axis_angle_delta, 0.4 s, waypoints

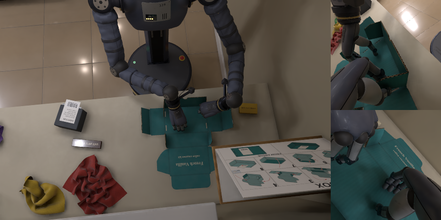R 552 75 17, 1 1 -100, 96 29 1, 36, tips 17 22 124, 21 72 125, 4 74 125, -13 75 122, -27 77 109. L 510 210 37, -2 5 -100, -3 100 5, 0, tips 13 -39 123, 23 -49 125, 4 -53 125, -10 -42 57, -22 -42 51. Base. Camera 800 -30 1279, -24 2 -97, 10 100 0

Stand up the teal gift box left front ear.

right position: -0.1 -0.2 -0.9; rotation: -0.84 0.50 0.22 0.5; gripper: 5.0; thumb: -0.5 -1.3 0.1; index: 0.0 0.1 0.0; middle: 0.0 0.0 0.0; ring: 0.0 0.0 0.0; little: 0.0 0.0 0.0
left position: -0.1 0.1 -2.4; rotation: 0.97 0.12 0.21 0.3; thumb: 0.5 -3.0 -1.5; index: -0.4 1.6 -0.8; middle: 0.1 1.5 -0.9; ring: 0.0 0.0 0.0; little: 0.1 0.1 0.1
base: 0.0 0.0 0.0
